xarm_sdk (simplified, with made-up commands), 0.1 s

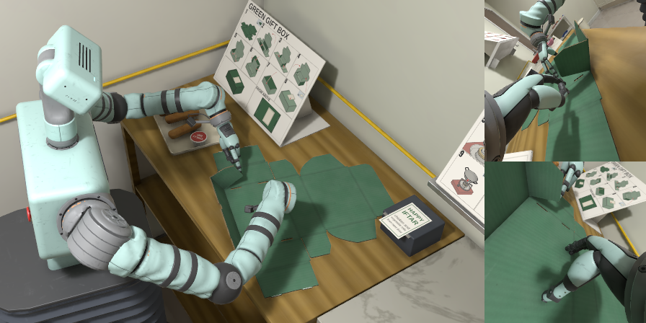R 523 12 13, 2 3 -100, 39 92 3, 81, tips 13 -11 102, 18 89 104, 3 90 105. L 472 229 32, 8 -15 -99, -27 95 -16, 0, tips 27 -66 79, 24 -92 102, 4 -34 54. Base. Camera 66 -1131 1372, 22 69 -69, 95 -32 -2
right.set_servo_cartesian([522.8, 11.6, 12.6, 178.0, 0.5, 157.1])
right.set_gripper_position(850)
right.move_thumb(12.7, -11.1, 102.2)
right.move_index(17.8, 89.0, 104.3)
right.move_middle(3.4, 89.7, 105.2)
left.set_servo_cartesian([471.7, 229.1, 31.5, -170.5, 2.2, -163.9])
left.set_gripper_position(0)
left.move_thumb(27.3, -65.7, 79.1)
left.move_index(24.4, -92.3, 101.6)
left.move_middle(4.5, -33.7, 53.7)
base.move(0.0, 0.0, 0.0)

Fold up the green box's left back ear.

right.set_servo_cartesian([521.2, 10.4, -2.9, 179.4, -0.1, 157.6])
right.set_gripper_position(768)
right.move_thumb(11.5, -6.1, 103.1)
right.move_middle(6.2, 80.3, 108.0)
left.set_servo_cartesian([511.4, 250.8, 34.8, -174.4, 3.9, -161.6])
left.move_thumb(27.3, -65.8, 79.0)
left.move_index(24.3, -92.4, 101.6)
left.move_middle(4.5, -33.7, 53.6)
base.move(0.0, 0.1, 0.0)
